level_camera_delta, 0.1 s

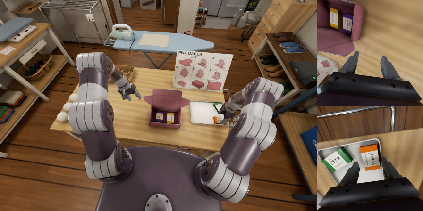R 448 792 404, 0 100 0, -7 0 -100, 65. L -166 692 505, 30 95 2, -95 30 2, 65. Base. Camera 845, 0 84 54, 100 0 0

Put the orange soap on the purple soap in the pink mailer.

R499519500500500500500 L500500500 B500500500
